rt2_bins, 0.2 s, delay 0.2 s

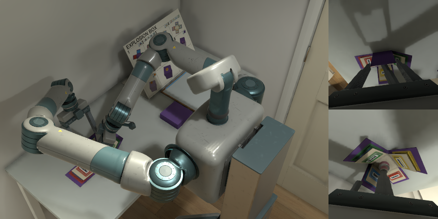R 545 136 58, 33 34 -88, -71 70 0, 0. L 593 139 106, -35 0 -94, 1 -100 0, 96. Base. Camera -356 746 1431, 44 -52 -73, -77 -64 0

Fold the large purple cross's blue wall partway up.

0 128 128 128 128 128 128 255 143 128 129 127 119 128 71 128 128 128
